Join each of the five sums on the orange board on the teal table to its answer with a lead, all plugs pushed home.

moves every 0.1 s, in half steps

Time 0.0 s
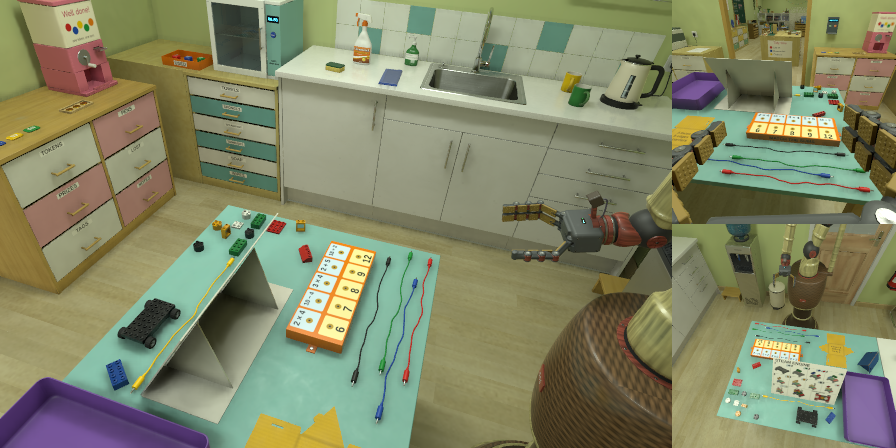C537 R603639431404523519518494598132e668522391

R503498499500500500460
R498502506499496496460
R490510518498488489460
R483520532498482482500
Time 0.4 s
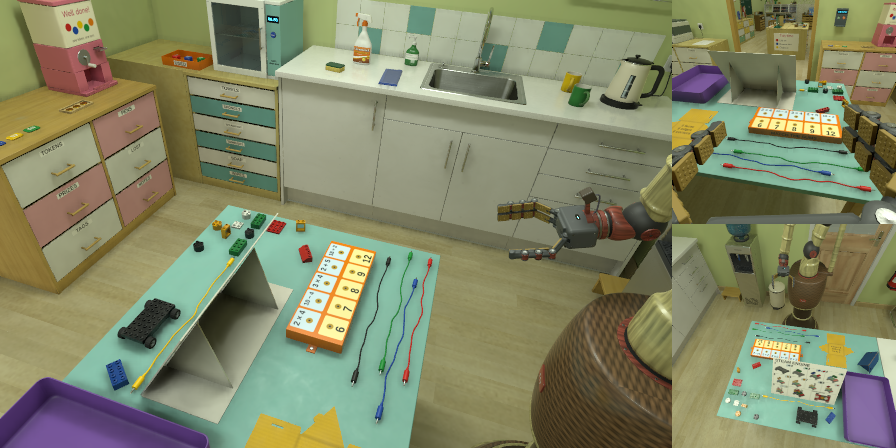C537 R601641434405529512511495599131e668522393

R477526541498476476500
R476530547497474472460
R474530546500476470460
R474530544502476471460
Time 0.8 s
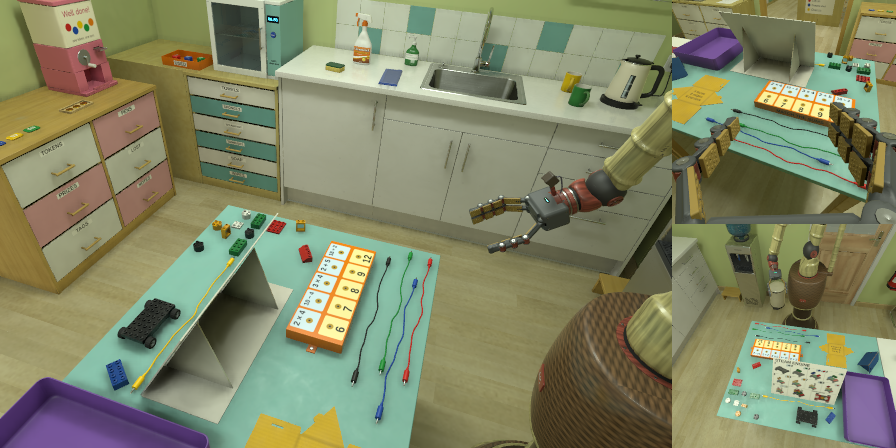C537 R595648444412548494491496599102e663521402

R475528542503474472460
R472528543505474472460
R470528543507476473460
R470530543507476473460
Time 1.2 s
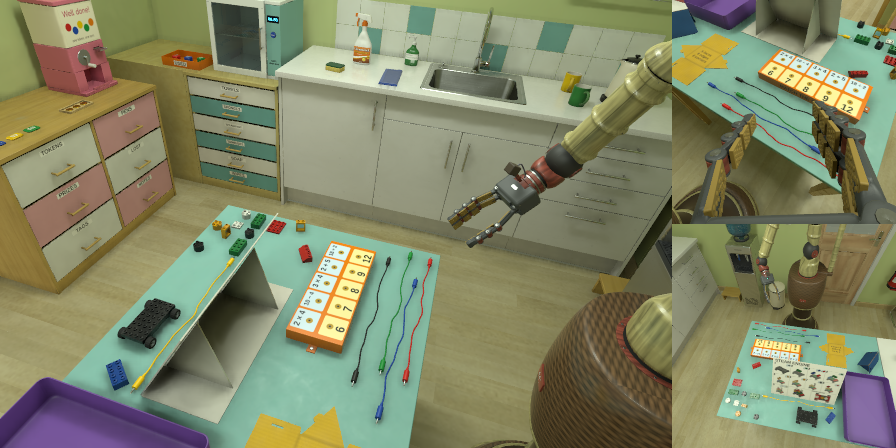C537 R589655453425563480472497596070e656523411

R471530541509474474460
R469530542511474474500
R469532542513476475500
R469532540513476475500
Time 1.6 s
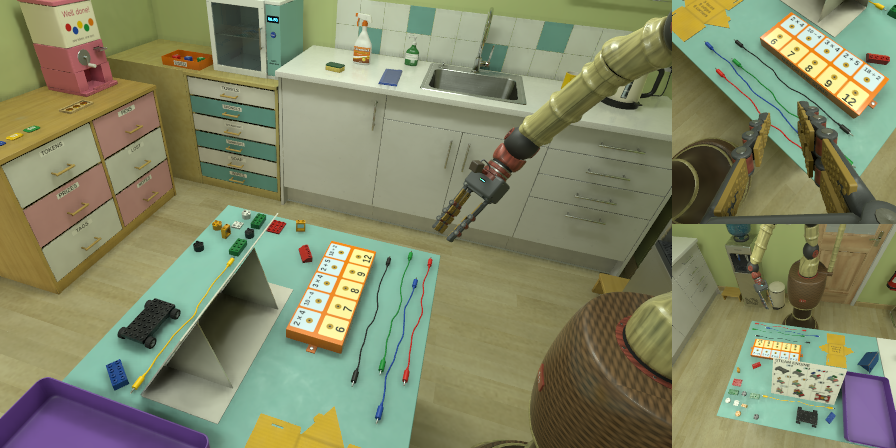C537 R582663463445578472453498588034e645526421

R467532540515474475500
R467532541516474478500
R467534541518476479500
R467534541519476477500
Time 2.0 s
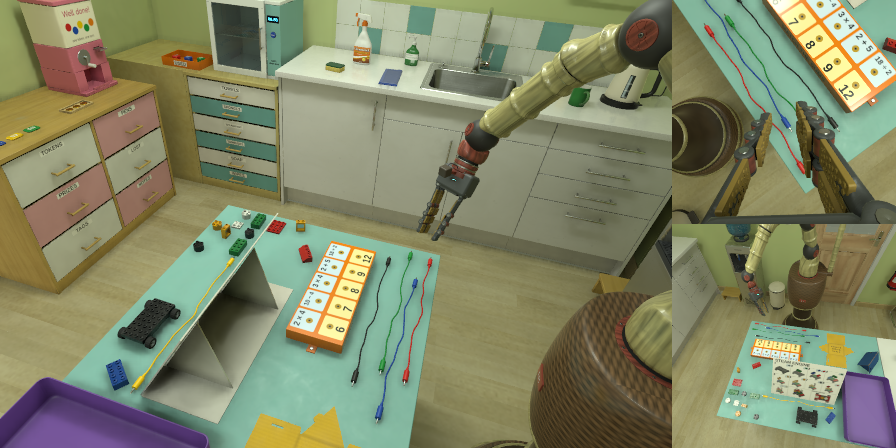C537 R574672473468591473435499576030e634533428

R467534540520476477500
R467536541522474480500
R467538541523474483500
R467536540523476483500
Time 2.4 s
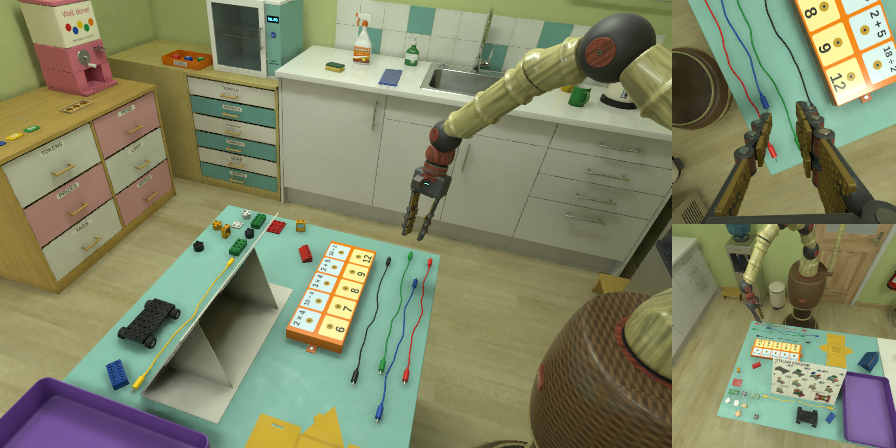C537 R566681483487598483421500561030e622540431

R468538538525476483500
R468538538526474486500
R471538535526474486500
R474540533525474488500
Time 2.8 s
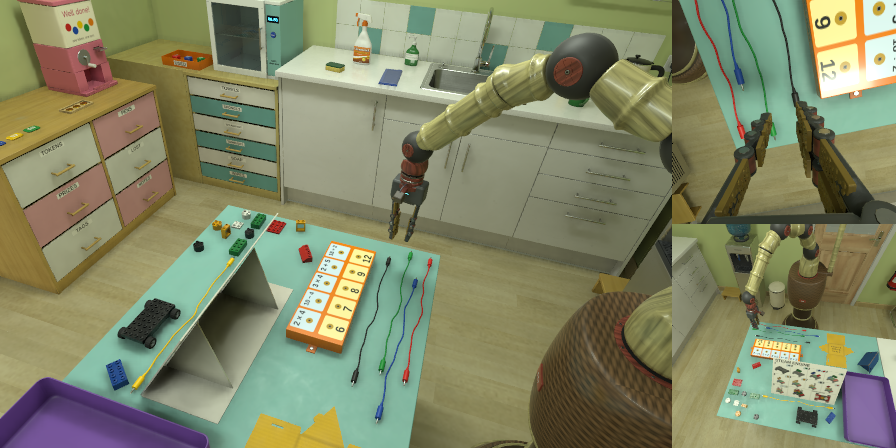C537 R558690492501600501411500545030e611549433

R474544531525472489500
R482544521524474491500
R492542510519478494500
R498528499511486498500
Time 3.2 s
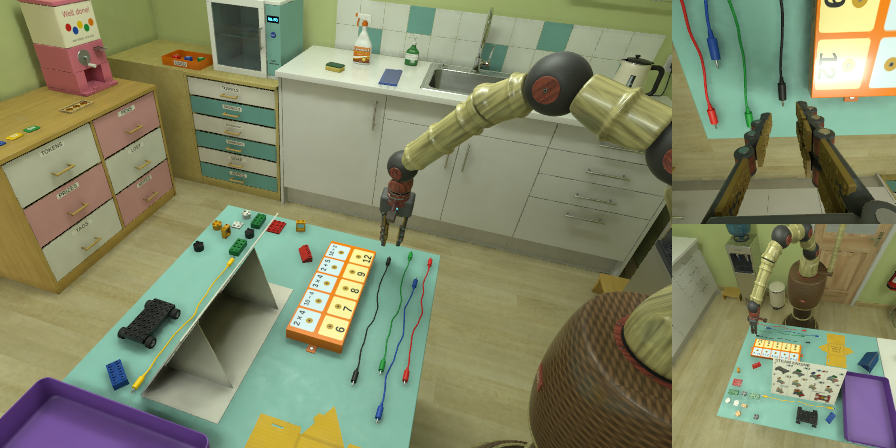C537 R555700497505599516404501528030e604556432

R503508497506494500500
hold
hold
hold
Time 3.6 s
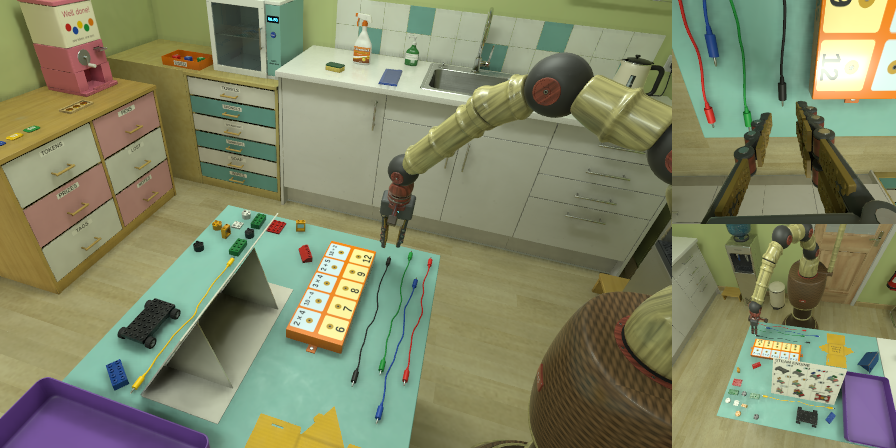C537 R555701497505598518404500527030e604557432

R501498498
R500504494500500500494
R496530475500502500500
R494558462500504500500
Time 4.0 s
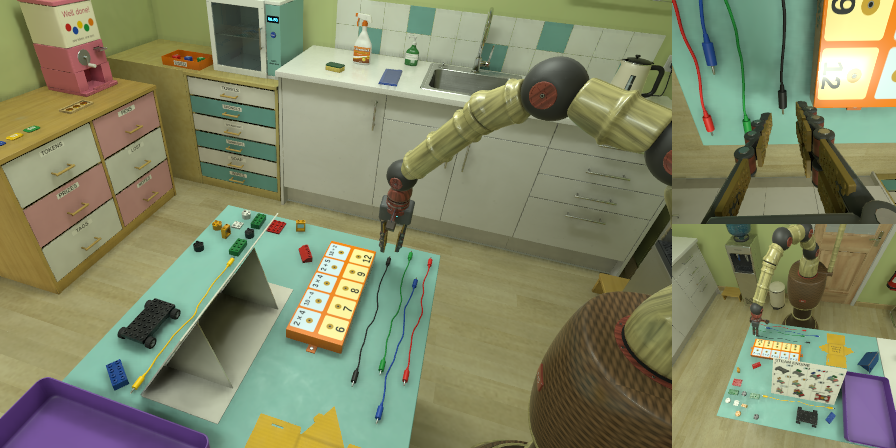C537 R554704495505598517404500528030e602559432

R494568468
R495558484
R501538492
R503518497
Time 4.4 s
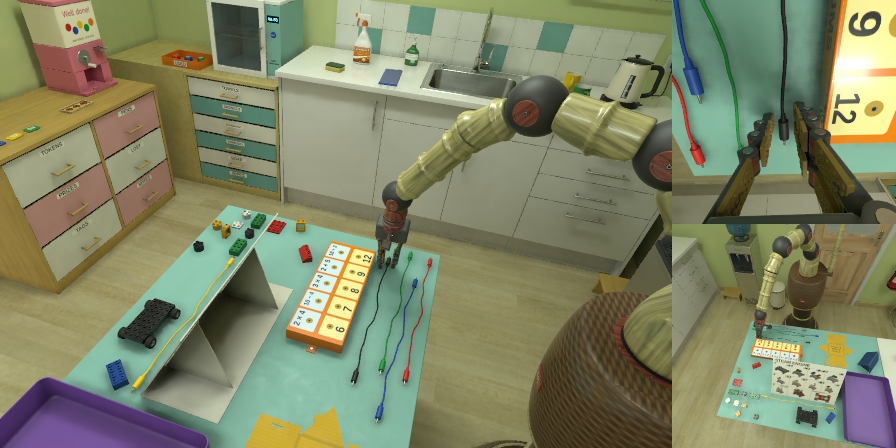C537 R553717490505598517404500529024e598567432

R501504498
hold
hold
R503504497500502500476
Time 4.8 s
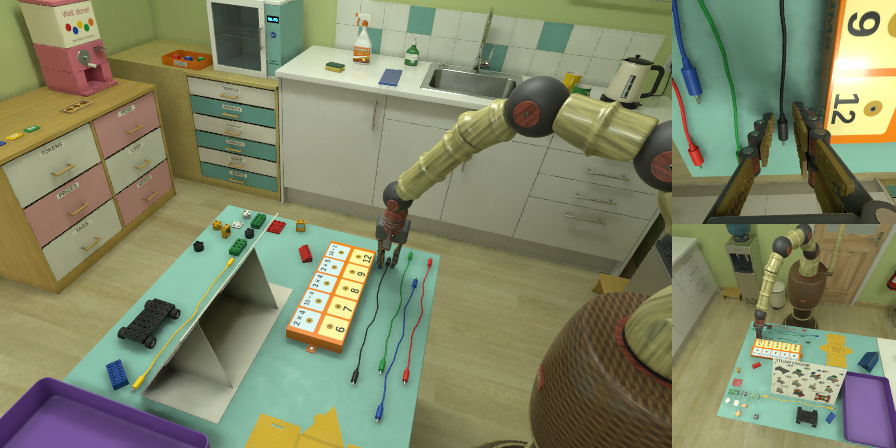C537 R553717490505598517404499529024e598567433

hold
R503502497501500498500
R503502497
hold
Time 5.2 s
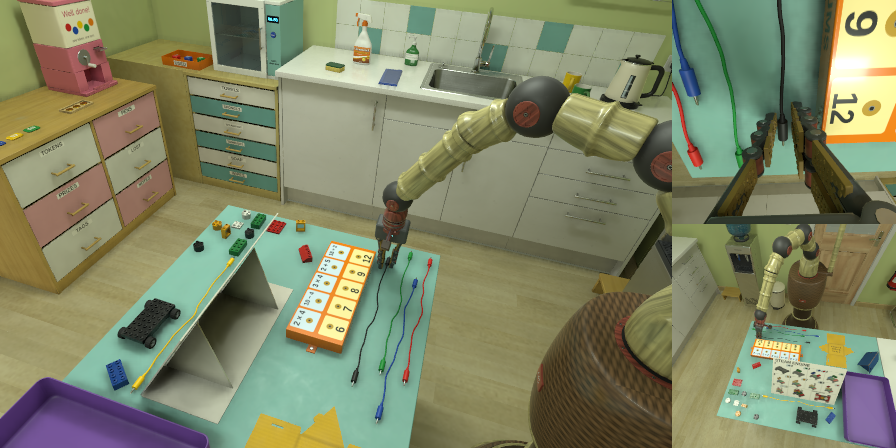C537 R553717491504598517404499529015e598568433

hold
hold
hold
hold
